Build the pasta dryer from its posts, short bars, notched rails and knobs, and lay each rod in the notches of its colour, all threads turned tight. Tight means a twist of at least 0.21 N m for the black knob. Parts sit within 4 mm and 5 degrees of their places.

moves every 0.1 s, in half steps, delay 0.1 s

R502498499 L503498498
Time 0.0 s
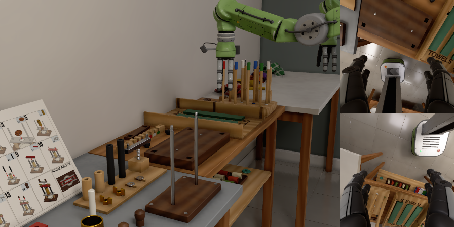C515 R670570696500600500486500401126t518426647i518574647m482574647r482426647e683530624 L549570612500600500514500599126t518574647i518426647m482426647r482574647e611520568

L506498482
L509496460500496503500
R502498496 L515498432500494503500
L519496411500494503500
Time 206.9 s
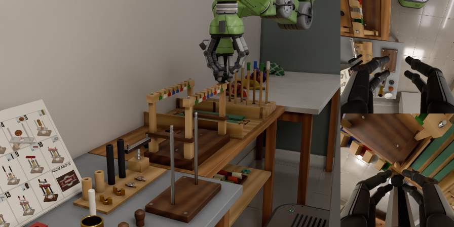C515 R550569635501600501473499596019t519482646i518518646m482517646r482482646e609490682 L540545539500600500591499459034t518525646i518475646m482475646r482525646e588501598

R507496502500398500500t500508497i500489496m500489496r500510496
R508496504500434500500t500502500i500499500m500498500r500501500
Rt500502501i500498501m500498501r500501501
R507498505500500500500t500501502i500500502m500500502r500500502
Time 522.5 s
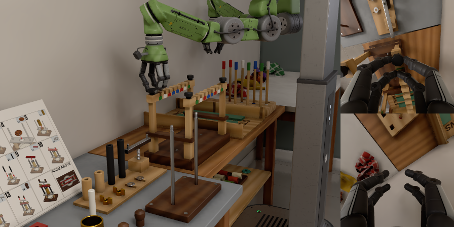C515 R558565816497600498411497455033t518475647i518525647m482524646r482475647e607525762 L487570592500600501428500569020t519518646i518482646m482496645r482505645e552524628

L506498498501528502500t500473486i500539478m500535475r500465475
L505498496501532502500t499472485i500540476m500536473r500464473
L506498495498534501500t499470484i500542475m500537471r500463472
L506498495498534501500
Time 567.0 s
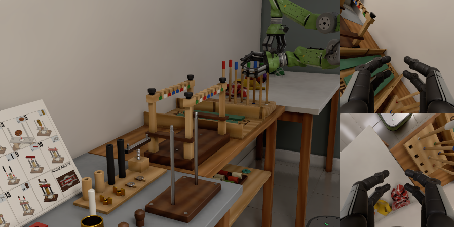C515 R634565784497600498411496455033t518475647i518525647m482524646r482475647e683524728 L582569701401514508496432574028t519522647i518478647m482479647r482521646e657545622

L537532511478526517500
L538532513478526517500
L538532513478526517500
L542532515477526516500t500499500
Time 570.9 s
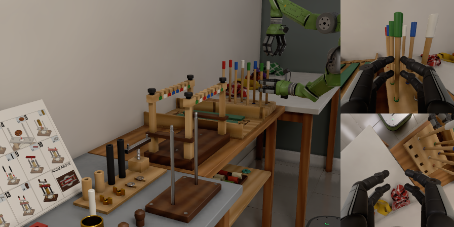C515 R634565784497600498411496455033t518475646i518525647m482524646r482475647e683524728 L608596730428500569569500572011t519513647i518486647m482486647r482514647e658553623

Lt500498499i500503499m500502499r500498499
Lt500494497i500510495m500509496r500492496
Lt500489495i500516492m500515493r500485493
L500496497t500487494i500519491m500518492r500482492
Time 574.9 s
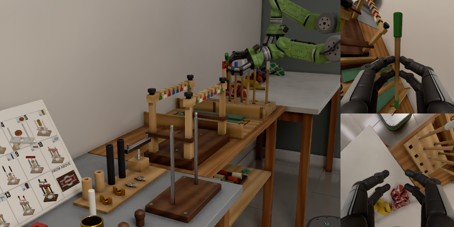C515 R634565784497600498411496455033t518475647i518525647m482524646r482475647e683525728 L561566683405531490470428562007t519511646i518488646m482489646r482511646e655541621

L469486445520472484500
L471488444520472484500
L471488444520472484500
L469488445522472483500
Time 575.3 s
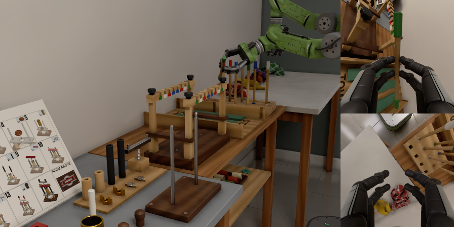C515 R634565784497600498411496455033t518475646i518525647m482524646r482475647e683525728 L554564672414545477450425543007t519511646i518488646m482489646r482511646e652539623

L467486445522472483500
L465486443520472484500
L464486445522472485500
L461486447522472485500
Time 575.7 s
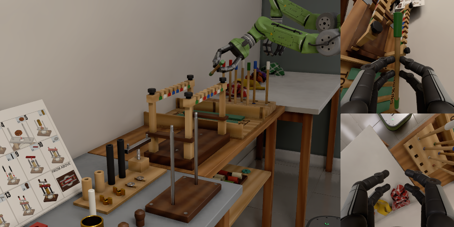C515 R634565784497600498411496455033t518475647i518525647m482524646r482475647e683525728 L547562660426559469434427520007t519511646i518488646m482489646r482511646e647536625

L459486448520472484500
L457484445520472484500
L457486445520472484500
L457486445522472485500
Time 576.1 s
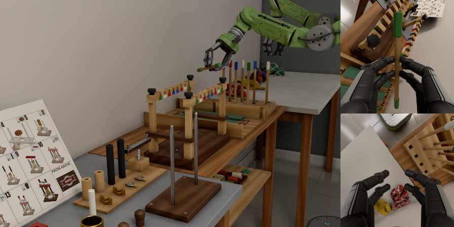C515 R634565784497600498411496455033t518475646i518525647m482524646r482475647e683525728 L538560649440572465425435494007t519511646i518488646m482489646r482511646e638532628

L455488444522472485500
L457490440522472485500
L457494437520472484500
L459496433522472485500
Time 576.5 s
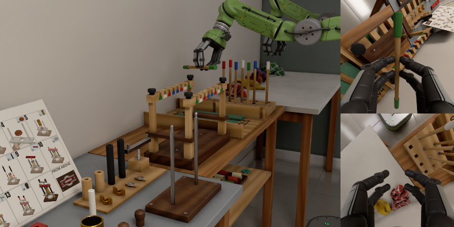C515 R634565784497600498411496455033t518475647i518525647m482524646r482475647e683525728 L529558637456584467422446468007t519511646i518488646m482489646r482511646e625526628

L461498431522474485500
L466502428522474485500
L466504425522472485500
L468508421522472485500
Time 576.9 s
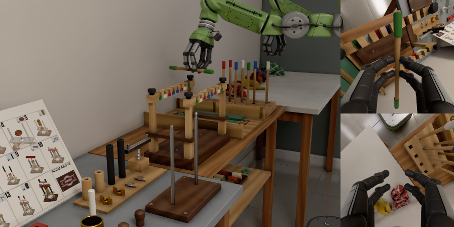C515 R634565784497600498411496455033t518475646i518525647m482524646r482475647e683525728 L521558623473592473425462446007t519511646i518488646m482489646r482511646e611519624

L470508417522472485500
L472510413522472485500
L472512410523474487500
L472514410521476488500
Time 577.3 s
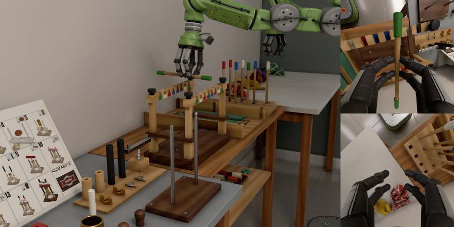C515 R634565784497600498411496455033t518475646i518525647m482524646r482475647e683525728 L514561606489598485435481426007t519511646i518488646m482489646r482511646e598512614

L476514415517476489500
L483510430514480492500
L489510450511486494500e467480465
L494516474
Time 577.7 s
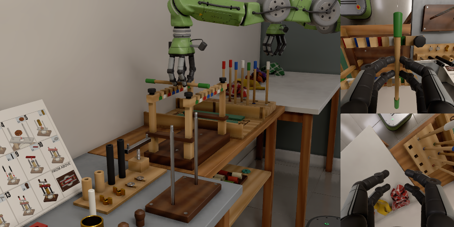C515 R634565783497600498411497455033t518475646i518525647m482524646r482475647e683525728 L509565589500600497448497415007t519511646i518488646m482489646r482511646e586503602

L501524492501498502500
L503514500
hold
L503498500
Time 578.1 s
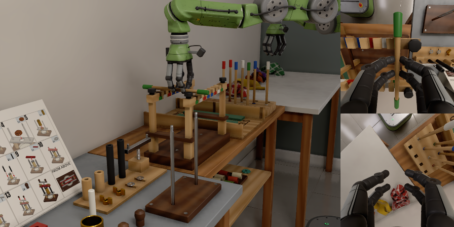C515 R634565783497600498411497455033t518475647i518525647m482524646r482475647e683525728 L508569585501600500451500413007t519511646i518488646m482489646r482511646e584505599

hold
hold
hold
hold
hold
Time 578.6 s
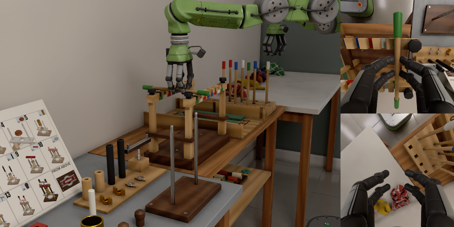C515 R634565783497600498411497455033t518475646i518525647m482524646r482475647e683525728 L508569585500600500451500413007t519511646i518488646m482489646r482511646e584505599

hold
L505496503
hold
Re497498502 L507498502e498506501
Le498504501
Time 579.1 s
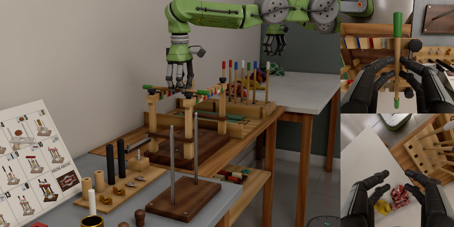C515 R634565783497600498411497455033t518475646i518525647m482524646r482475647e683525728 L508569586500600500450500413007t519511646i518488646m482489646r482511646e584505599

hold
L503496500500500500500
hold
hold
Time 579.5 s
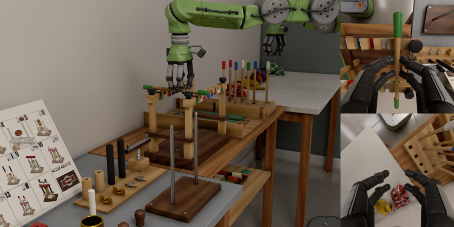C515 R634565783497600498411497455033t518475646i518525647m482524646r482475647e683525728 L508569586500600500451500413007t519511646i518488646m482489646r482511646e584506599

hold
L504504502
L504510502
L504514502
L504514499
